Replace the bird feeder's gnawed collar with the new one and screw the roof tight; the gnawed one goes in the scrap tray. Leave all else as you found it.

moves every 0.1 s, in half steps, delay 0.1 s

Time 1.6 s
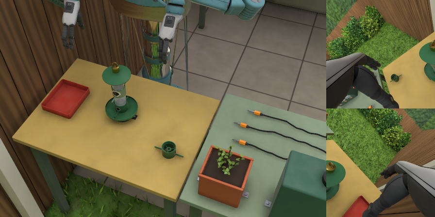C550 R412747549500600500473500404096t515488623i521606624m504606625e386746617 L498749531500600500527500596096t515512623i521394624m504394625e574724563

hold
R501506502500506500500t500506501i500494501m500494500
R502516508500516500500t500511501i500489501m500488500
R503524512500524500500t500511501i500488501m500488500
R504528513500528500500t500512500i500488500m500488500
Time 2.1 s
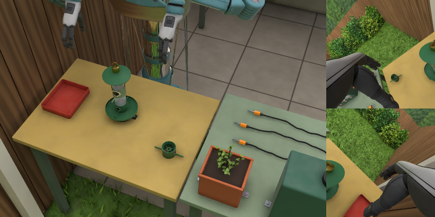C550 R413750550500600500463500407083t515498624i521595626m504596625e388748618 L498749531500600500527500596096t515512623i521394624m504394625e574724563

R505528511500530500500t500512500i500489500m500488500e497502505
R505530511500530500500t500512500i500489500m500488500e465474500
R503526512500528500500t500507500i500495500e446456495
R501524510500524500500t500511500i500494500m500497500e452452491
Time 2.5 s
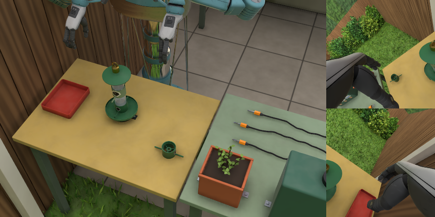C550 R414755552500600500446500416056t515511624i521582626m504582625e384745618 L499749531500600500527500596096t515512623i521394624m504394625e575724563

R500502500499500498500t500501500i500498500m500498500
Rt500503500i500496500m500496500
Rt501511498i500491499m500494499
Rt502527495i500482497m500490498
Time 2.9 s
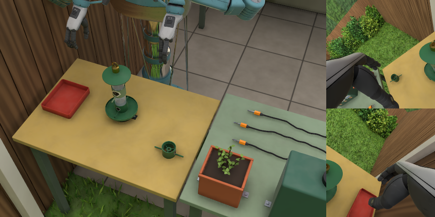C550 R414755552500600500446500416046t515517624i521577625m504578625e384746618 L498749531500600500527500596096t515512623i521394624m504394625e574724563

Rt503537488i499475493m500486496
Rt499490502i500507501m500503501 B500501500
Rt498478504 B501506500
B502517500
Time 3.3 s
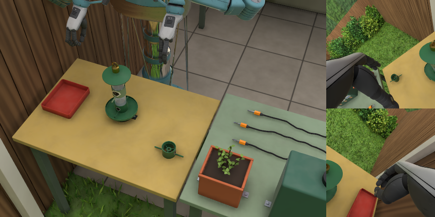C550 R415755552501600500446500416032t516527623i521572625m504575625e385746618 L499749531500600500527500596096t515512623i521394624m504394625e575724563

B503529501
B505540501
B506549500
B507555500
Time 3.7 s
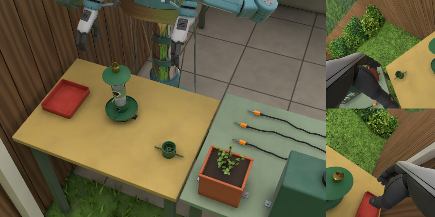C550 R428755547501600500447500416046t515516624i521578626m504578625e395746613 L512749525500600500527500596096t515512623i521394624m504394625e585724559

B507560501
B507562501
B508562501
B508560501
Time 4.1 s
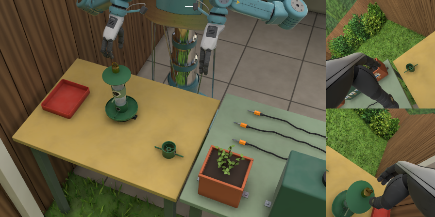C550 R457755535500600500447500415047t515516624i521578626m504578625e426746600 L541749513500600500527500596096t515512623i521394624m504394625e617724546

B507555500
B505547500
B504539501
B503529501
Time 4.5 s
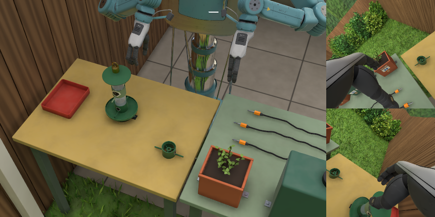C550 R477755526500600500447500415047t515516624i521578626m504578625e447746592 L562749505500600500527500596096t515512623i521394624m504394625e637724538

B502517500
hold
hold
hold
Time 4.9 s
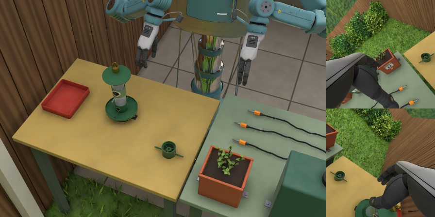C550 R481755525500600500447500415047t515516624i521578626m504578625e451746590 L565749503500600500527500596096t515512623i521394624m504394625e641724537

hold
R504500499
hold
hold
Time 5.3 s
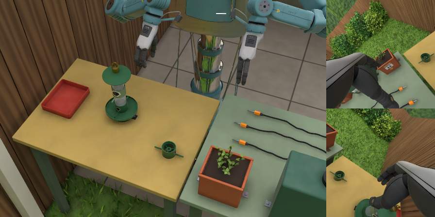C550 R481755525500600500447500415047t515516624i521578626m504578625e451746590 L565749503500600500527500596096t515512623i521394624m504394625e641724537

hold
hold
R496500501
R475502507
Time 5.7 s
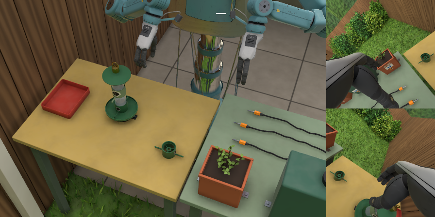C550 R481755525500600500447500415047t515516624i521578626m504578625e451746590 L565749503500600500527500596096t515512623i521394624m504394625e641724537

R449506512500502500500
R423510520500506500500
R403512526500508500500
R398516529500510500500
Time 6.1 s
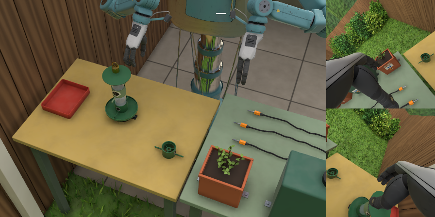C550 R466757529501600500444500417047t515516624i521578626m504578625e442745601 L565749503500600500527500596096t515512623i521394624m504394625e641724537

R403518532501512502500
R425520528501510502500
R450518521500506500500
R476510511
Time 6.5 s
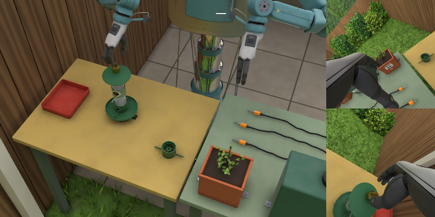C550 R450761534500600500439500421047t515516624i521578626m504578625e435743614 L565749504500600500527500596096t515512623i521394624m504394625e641724537

hold
R500500500
hold
hold
R498510501t500505501i500495500m500495500
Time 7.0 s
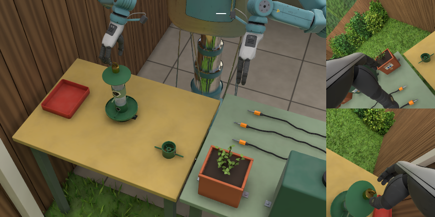C550 R449761535500600500438500421047t515516624i521578626m504578625e434743615 L565749503500600500527500596096t515512623i521394624m504394625e641724537

R496524499501500502500e496500509
R496538499t500505500i500494500m500495500
R498546501t500505500i500494500m500495500
R500546500t500505500i500494500m500495500
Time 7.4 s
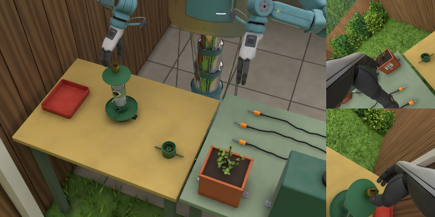C550 R448768535500600500438500421035t515522625i521571626m504572625e434744617 L565749503500600500527500596096t515512623i521394624m504394625e641724537

R500540500t500504500i500494500m500495500
R500528500t500505500i500494500m500495500
R500518500t500505500i500497500m500495500
Rt500500499i500499500m500495500
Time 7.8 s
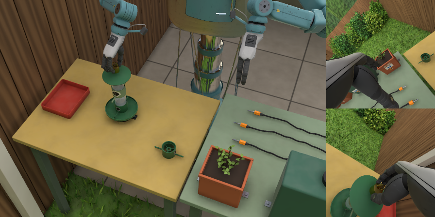C550 R448775535500600500438500421025t515525625i521566626m504566625e436746620 L565749503500600500527500596096t515512623i521394624m504394625e641724537

Rm500495500
Rt501510498i500493498m500498499
Rt503525493i499483495m500494497
R501502502t504538485i499475490m500490495
Rt505540482i499473488m501488494
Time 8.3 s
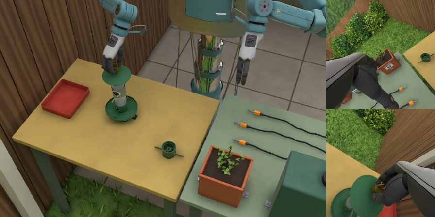C550 R448775535500600500438500421022t515527624i521565626m504564625e436746620 L565749504500600500527500596096t515512623i521394624m504394625e641724537

hold
hold
R497500503500502500500m501488495
Ri504472489
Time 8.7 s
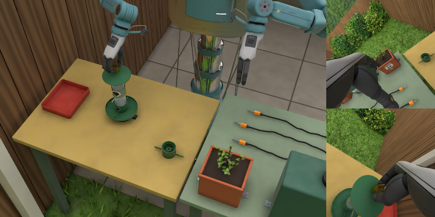C550 R448775535500600500439500421022t513528624i516565625m504563625e436746620 L565749503500600500527500596096t515512623i521394624m504394625e641724537

hold
R498502501500496500500
R501502498500484500500
R501502498500468500500
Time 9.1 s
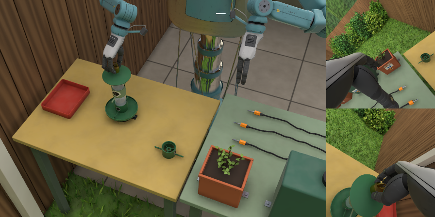C550 R448775535500600500440500420020t516528624i526564626m505563625e435745621 L565749504500600500527500596096t515512623i521394624m504394625e641724537

R501502498500452500500
R501502498500436500500
R501502498500424500500
R502502499500422500500
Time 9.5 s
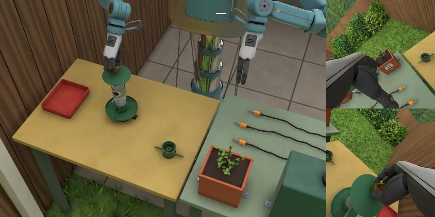C550 R448775535499600500473500404019t518528624i527563626m504562625e428737627 L565749504500600500527500596096t515512623i521394624m504394625e641724537

R502502499500428500500
R501500498500448500500
R499500498499474498500
hold
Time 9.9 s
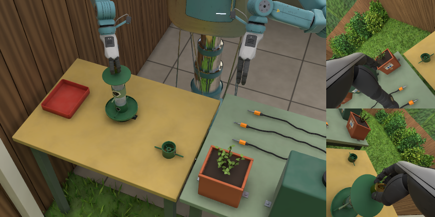C550 R448775535499600500516500401019t515528624i527562625m504563625e424731628 L565749504500600500527500596096t515512623i521394624m504394625e641724537

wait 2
R499502498t502520493i495487495m500493497
R499504498t499500500i500499500m500499500
Rt500499500i501501500m500501500
R500504500t500499500i501501500m500502500
R501502504492500500500t500499500i500502500m500503500
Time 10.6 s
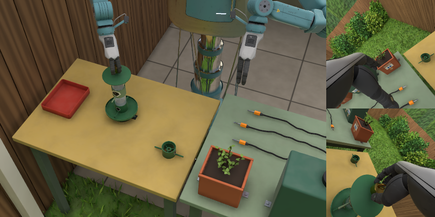C550 R448775535500600500518500402024t515525624i528564626m504565625e424731628 L565749503500600500527500596096t515512623i521394624m504394625e641724537

R500502506483500499500t500499500i500503500m500503500
R498504509478500496500t501494499i500510499m500508500
R498508509476500495500t501489500i498513500m500513500
R498510509476498495500t500485500i496516500m500517500
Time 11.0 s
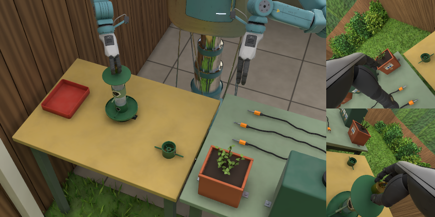C550 R448776536502599485517485403038t515520624i527573625m504573625e424729636 L565749504500600500527500596096t515512623i521394624m504394625e641724537

R500510508480498495500i495511500m500511500
R499508504487500499500t500494500i496506500
hold
R500500500500500500500
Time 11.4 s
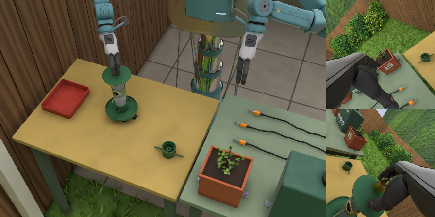C550 R448777536503597475518475405060t515509624i522584626m504584625e424729641 L565749504500600500527500596096t515512623i521394624m504394625e641724537

Ri499500500
hold
R488502495
R468504484499502498500
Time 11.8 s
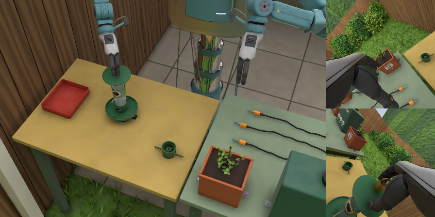C550 R448777536504597476518475405060t515509624i521584626m504584625e424729641 L565749503500600500527500596096t515512623i521394624m504394625e641724537

R455508461
R459508431
R488508414t500505501
R532508414498500499500t503506501
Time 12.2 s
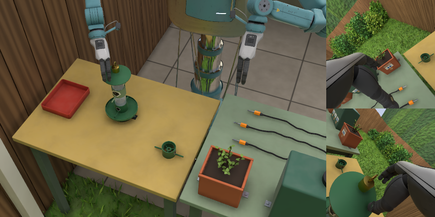C550 R439777527504597476517476405064t511505624i521584626m504584625e424730634 L565749504500600500527500596096t515512623i521394624m504394625e641724537

R568506441t506506501
R590506479t508502501
R585504521t507498501
R567504558t505496500
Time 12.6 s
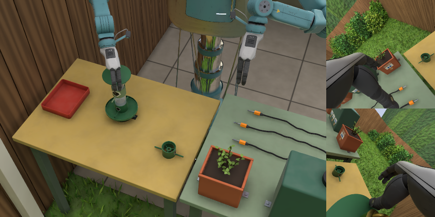C550 R455777518504597475517475405054t516515625i521584626m504584625e431741623 L565749503500600500527500596096t515512623i521394624m504394625e641724537

R529506581t503494500
R488508589t501492500
R450508571t497490500
R419510538t493489500
